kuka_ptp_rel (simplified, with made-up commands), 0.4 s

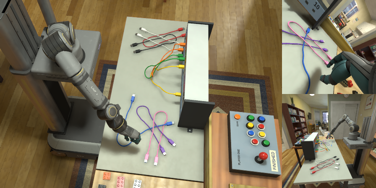R joints 73 47 25 102 -133 -4 86, 400 -354 71, -2 -11 -99, 97 -25 0, 17, tips 13 18 105, 13 60 105, 6 36 62. Torso joints 584. Base. Camera 491 -824 1262, -6 51 -86, 99 12 0

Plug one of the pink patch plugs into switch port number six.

PTP_REL {A1 -8.79, A2 4.21, A3 -0.05, A4 -2.46, A5 -6.02, A6 21.24, A7 -4.57}
GRIP(17.2)
SET_torso({t1 -0.9})
